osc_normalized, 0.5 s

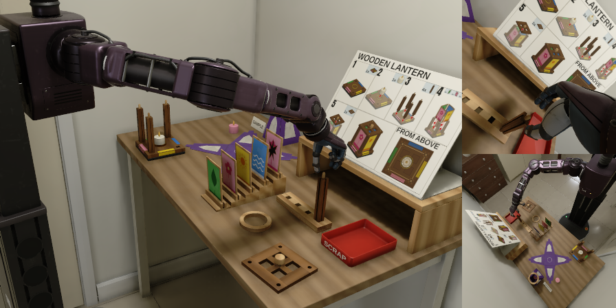R 550 -454 983, 0 0 -100, 99 -15 0, 40, tips 12 13 105, 20 66 105, 5 65 105, -8 34 55, -18 33 50. Base. Camera -300 -1135 1512, 56 71 -42, 79 -62 1

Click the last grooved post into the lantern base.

[0.004, 0.005, -0.274, 0.000, 0.000, 0.014, 0.53, 0.001, 0.040, 0.001, 0.000, -0.042, 0.000, 0.000, -0.036, 0.000, 0.000, 0.000, 0.000, 0.000, 0.000, 0.000, 0.000, 0.000, 0.000]
